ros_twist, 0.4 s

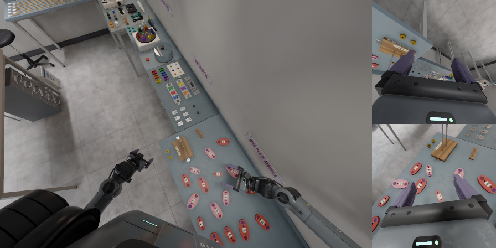R 284 -198 188, 5 79 -62, 100 -6 0, 94. L 230 291 183, 44 5 -90, 19 97 15, 94. Base. Camera 213 18 984, 34 11 -93, 32 -95 0

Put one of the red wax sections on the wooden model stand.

right_twist: {linear: {x: 0.001, y: 0.003, z: -0.075}, angular: {x: 0.01, y: 0.00, z: 0.29}}
right_gripper: {position: 0.054}
left_twist: {linear: {x: 0.000, y: 0.000, z: 0.000}, angular: {x: 0.00, y: 0.00, z: 0.00}}
left_gripper: {position: 0.094}
cmd_vel: {linear: {x: 0.000, y: 0.000}, angular: {z: 0.000}}
